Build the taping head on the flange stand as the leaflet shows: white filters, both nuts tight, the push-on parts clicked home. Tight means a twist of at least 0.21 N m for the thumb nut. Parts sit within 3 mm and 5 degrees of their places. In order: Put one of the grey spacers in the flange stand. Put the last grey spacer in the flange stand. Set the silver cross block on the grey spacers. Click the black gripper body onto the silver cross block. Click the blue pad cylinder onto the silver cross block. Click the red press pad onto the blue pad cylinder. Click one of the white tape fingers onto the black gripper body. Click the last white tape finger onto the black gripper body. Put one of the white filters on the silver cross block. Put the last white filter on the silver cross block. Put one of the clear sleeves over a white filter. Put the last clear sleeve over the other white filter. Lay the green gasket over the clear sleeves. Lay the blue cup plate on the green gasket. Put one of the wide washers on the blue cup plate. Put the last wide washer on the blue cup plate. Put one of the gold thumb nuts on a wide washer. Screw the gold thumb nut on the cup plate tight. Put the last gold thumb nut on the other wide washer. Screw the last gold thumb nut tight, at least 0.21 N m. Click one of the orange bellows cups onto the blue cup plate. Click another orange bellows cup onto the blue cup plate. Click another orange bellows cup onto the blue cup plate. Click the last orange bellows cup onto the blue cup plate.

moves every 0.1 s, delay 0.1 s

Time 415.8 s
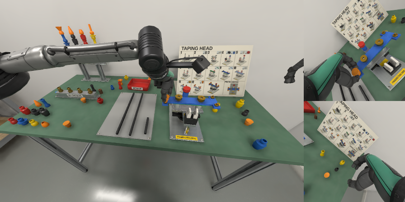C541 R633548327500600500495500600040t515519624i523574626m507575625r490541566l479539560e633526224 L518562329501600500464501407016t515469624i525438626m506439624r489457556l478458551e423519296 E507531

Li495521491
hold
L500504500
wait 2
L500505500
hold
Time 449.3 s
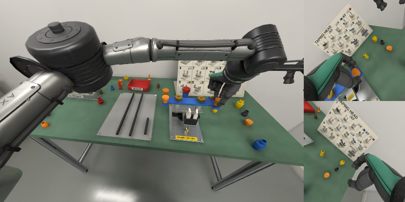C541 R633548327500600500495501600040t515519624i523574626m507575625r490541566l479539560e633526224 L568562323500600500464500407033t515477624i523429626m506429625r490459558l478459553e472516297 E507531

Lt500501500r500501503
Lr500500502l500500503
Lr500500502l500500502
R497505499t500497500i501503499m500503500 L499494500l500500502
R493514499500499500500 L498482500r500500502
R488527498500498500500 L487474501r500500502
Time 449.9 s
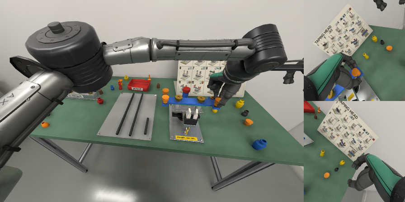C541 R632550327500600500494501600042t515518624i524576625m507576625r490541566l479539560e633527223 L568561323500600500464500407034t515478624i523429626m506428626r490460563l478461558e472515297 E507531

R485540498500497500500i500501500 L469475502500499500500r500500502l501500501e471486503
R482548497500497500500 L452480503r500500502e454486505
R481551497500496500500 L445485503500499500500
R482550497501496501500 L443489503500498501500
R484551497501497501500 L443493502
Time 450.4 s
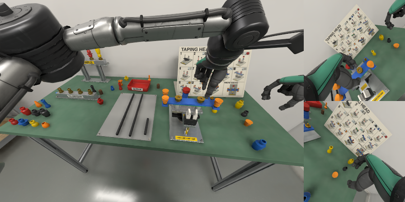C541 R624573327501600499489501599046t515516624i524577625m507578625r490541566l479539560e634534219 L548551325501600501465501406034t515478624i523429626m506428626r490460566l479461560e450510299 E507531

R488543498501498501500 L443493503499499501500
R491533499500498500500 L442494503499499501500e446503491
R494520499500498500500 L442496502499498501500e446502486
R497508499 L442496502500498501500
L443497502
